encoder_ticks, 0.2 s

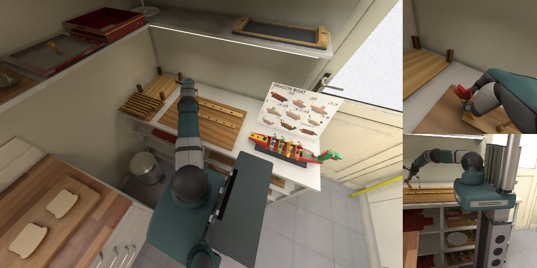R joints 61 85 31 21 38, 490 -707 909, 43 0 -90, -1 -100 0, 3, tips 15 33 124, 16 59 126, 6 44 67. Torso joints 730. Base. Head -65 55. Camera -29 107 1671, 24 -52 -82, -91 -42 0
2741,3010,2395,2290,2482,3,15,33,124,16,59,126,6,44,67,730,0,0,2048,1309,2675

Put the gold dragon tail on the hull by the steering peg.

2740,3000,2410,2286,2483,0,16,43,121,18,45,121,6,44,64,730,0,0,2048,1309,2675
